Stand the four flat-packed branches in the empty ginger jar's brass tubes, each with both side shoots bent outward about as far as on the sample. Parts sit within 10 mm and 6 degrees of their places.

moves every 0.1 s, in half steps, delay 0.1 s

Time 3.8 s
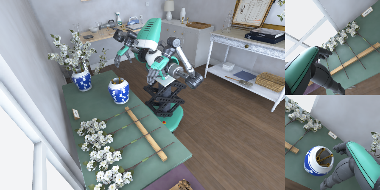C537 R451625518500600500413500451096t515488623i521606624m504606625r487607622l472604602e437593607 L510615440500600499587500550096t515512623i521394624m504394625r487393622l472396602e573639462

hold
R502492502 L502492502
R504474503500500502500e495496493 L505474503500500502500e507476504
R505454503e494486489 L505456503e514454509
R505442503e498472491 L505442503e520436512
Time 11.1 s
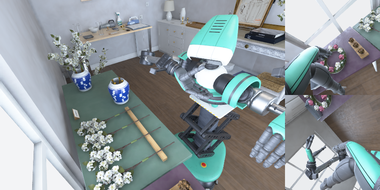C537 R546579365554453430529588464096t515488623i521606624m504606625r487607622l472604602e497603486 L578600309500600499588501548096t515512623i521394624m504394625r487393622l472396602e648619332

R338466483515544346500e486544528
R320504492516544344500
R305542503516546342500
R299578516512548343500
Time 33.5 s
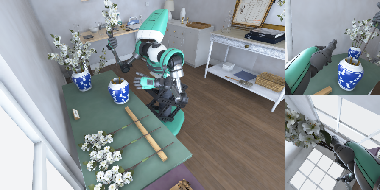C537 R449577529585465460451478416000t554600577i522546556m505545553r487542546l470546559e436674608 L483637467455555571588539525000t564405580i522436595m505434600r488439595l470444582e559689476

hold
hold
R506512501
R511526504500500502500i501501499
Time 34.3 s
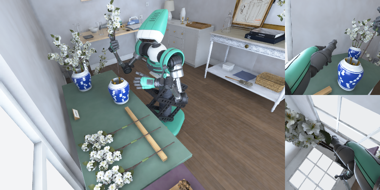C537 R452584530585466460451477416000t554600577i523546556m505544553r487542546l470546559e441679610 L483637467455555571588539525000t564405580i522436595m505434600r488439595l470444582e559689476

R502500500
hold
Rm500501499 L496498499500502498500
R500504498502500498500 L478492496499508494500
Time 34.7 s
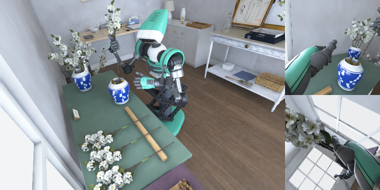C537 R452584530585467460451476416000t554600577i523546556m505544553r487542546l470546559e442680610 L482637467455555571588539525000t564405580i522436595m505434600r488439595l470444582e559689476

R499510496 L456484493497516485500
L433476488496522479500
Rt501500500 L419472485495526473500
L409470483494528470500
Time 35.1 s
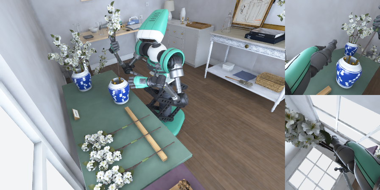C537 R452585530585466460451478416000t554600577i523546556m505544553r487542546l470546559e442680611 L473634465471560574595529513000t564405580i522436595m505434600r488439595l470444582e554682464

L403468484494530468500e397398426
L405468485496530471500
L413470488495528473500
L426476491495522476500e409416485
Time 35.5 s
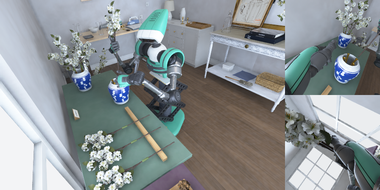C537 R452585530585466460451478416000t555600577i523546556m505544553r487542546l470546559e442680611 L456628462502565576599508491000t564405580i522436595m505434600r488439595l470444582e535661448

L442480494496518481500e432424492
Rt501500501 L468488497496510489500e464452497
hold
R502500500
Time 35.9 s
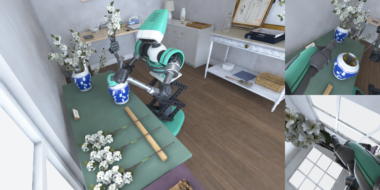C537 R451585530585466460451478416000t556600578i523546556m505544553r487542546l470546559e442680611 L446625460518566573598495481000t564405580i522436595m505434600r488439595l470444582e520647446

hold
L502500498502498502500
R498498502502500500500 L519512498504494509500
L542524496507490516500
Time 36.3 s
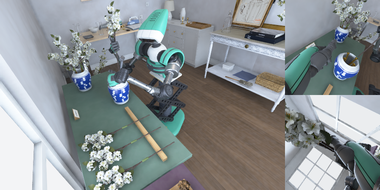C537 R451586530585466460451478416000t556600578i523546556m505544553r487542546l470546559e443680611 L447625460516566573598497482000t564405580i522436595m505434600r488439595l470444582e521647446

L565536493510486522500
L577540491511482527500
L585546493514480531500e619592535
R500498500 L589550496514478533500e610600561
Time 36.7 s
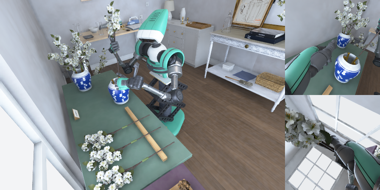C537 R451585530585467459451478415000t556600578i523546556m505544553r487542546l470546559e442680611 L459633459497563578599514493000t564405580i522436595m505434600r488439595l470444582e538659447

L593556495516478534500e599604586
L593556493516478534500
L589554492514480533500
L581548494512482529500
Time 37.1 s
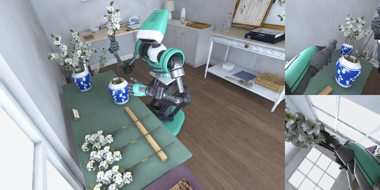C537 R451585530585467459451478415000t556600578i523546556m505544553r487542546l470546559e442680611 L477643458470551581592538511000t564405580i522436595m505434600r488439595l470444582e559680463

L568542496511484525500
L554534497510488520500
L531522498506494511500
hold
